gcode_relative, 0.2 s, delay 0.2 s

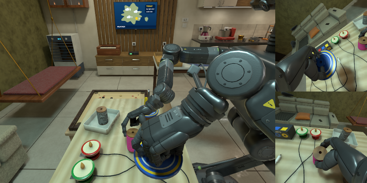R 510 136 85, 7 49 -87, 99 -14 0, 49, tips 15 15 124, 24 78 125, 6 79 125, -10 41 59, -21 40 54. L 411 357 257, 0 -1 -100, -98 -20 0, 18, tips 16 -24 107, 17 -69 108, 6 -45 62, -10 -43 56, -22 -42 51. Base. Camera 422 574 537, 13 -87 -47, -99 -15 0

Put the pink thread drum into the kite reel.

T1 G91 G1 X-2.6 Y-7.1 Z44.8 A-0.1 B0.0 C-1.2 S34.0
T1 M100 (little) -0.4 0.9 -1.8
T2 G91 G1 X0.0 Y0.0 Z0.0 A0.0 B0.0 C0.0 S3.3
